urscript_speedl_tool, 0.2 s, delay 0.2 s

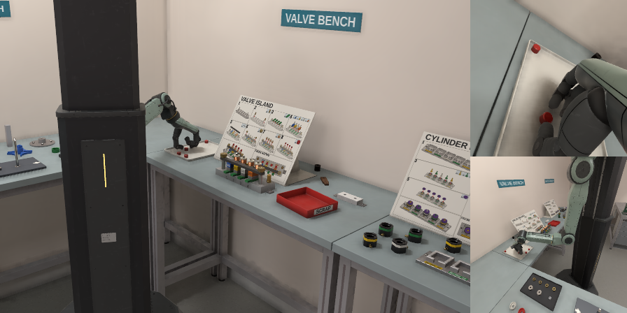R -201 656 2092, 0 100 0, 90 0 43, 14, tips 23 33 129, 23 80 130, 8 52 89, -13 48 79. Base. Camera 666, 1 31 95, 100 -3 0

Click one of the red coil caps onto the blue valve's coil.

speedl(in_tool([0.000, 0.000, 0.000, 0.00, 0.00, 0.00]), a=5)
rq_move(243)
set_thumb([0.000, 0.000, 0.000])
set_index([0.005, -0.016, 0.000])
set_middle([0.000, 0.000, 0.000])
set_ring([0.000, 0.000, 0.000])
set_base([0.000, 0.000, 0.00])
